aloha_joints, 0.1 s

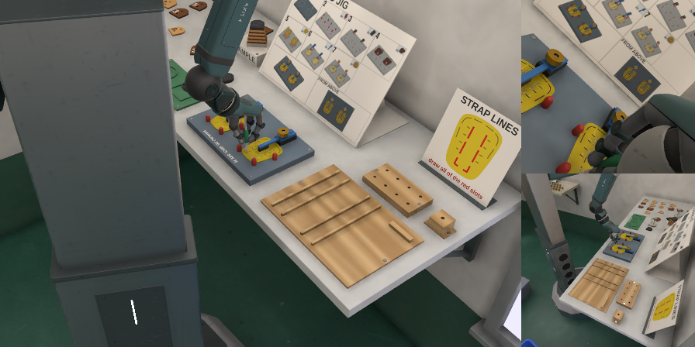R joints 66 84 123 -64 0, 206 -291 892, 0 0 -100, 41 -91 0, 1, tips 16 38 124, 24 52 125, 7 57 125. Torso joints 954. Base. Camera -922 -91 1823, 72 -15 -67, -19 -98 2
[1.152, 1.474, 2.145, -1.123, -0.002, 0.01, 0.016, 0.038, 0.124, 0.024, 0.052, 0.125, 0.007, 0.057, 0.125, 0.954, 0.000, 0.000, 0.000]

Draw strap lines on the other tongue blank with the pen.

[1.167, 1.475, 2.139, -1.118, -0.003, 0.00, 0.016, 0.049, 0.120, 0.023, 0.049, 0.124, 0.006, 0.050, 0.122, 0.954, 0.000, 0.000, 0.000]
